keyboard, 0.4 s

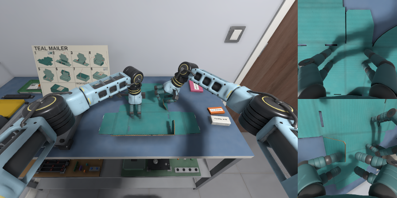R 67 481 481, -48 88 5, -88 -48 -3, 24, tips 19 -18 108, 19 22 109, -19 22 109, -19 -22 109. L -66 515 435, 1 100 0, 0 0 100, 76, tips 19 47 131, 19 -45 130, -19 -45 131, -19 45 131. Base. Head 0 45. Camera 1381, 0 70 71, 100 0 0

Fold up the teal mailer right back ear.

R> a16 f25 j4 z6 thumb -1 -2 0 L> w1 z3
